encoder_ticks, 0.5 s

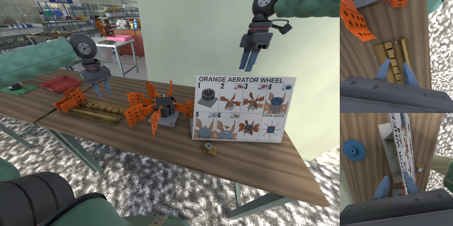R joints 125 38 -109 102 -57 94 -46, 709 -146 299, -14 -4 -99, -96 -25 15, 40. L joints 130 87 -115 128 100 -100 -76, 525 486 168, 0 -1 -100, -89 46 0, 36. Torso joints 509. Base. Camera 140 27 476, 72 21 -66, 28 -96 0
3474,2484,804,3209,1398,3121,1528,40,3522,3041,743,3506,3191,909,1180,36,509,0,0,2048

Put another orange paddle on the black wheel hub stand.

3474,2484,804,3208,1398,3121,1528,40,3505,3138,773,3434,3126,851,1573,36,509,0,0,2048
